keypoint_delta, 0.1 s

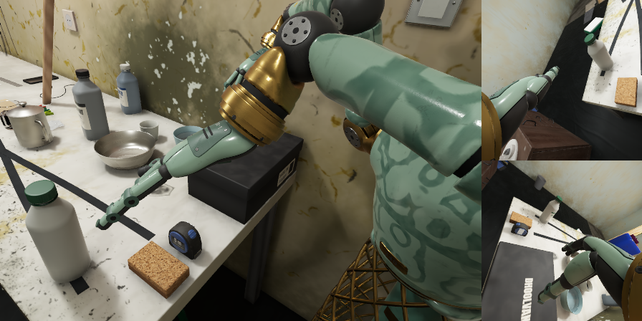R 36 218 613, 0 100 0, -94 0 -34, 81, tips 13 -10 103, 18 89 104, 3 90 105. L -36 214 224, 0 100 0, 94 0 34, 24, tips 47 -87 62, 22 -118 84, 3 -129 85. Camera 1235, 4 54 84, 100 -7 0

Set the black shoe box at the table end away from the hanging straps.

R497503502504498498503500502 L507503509497502492487499493t500500500i500498497m500500500
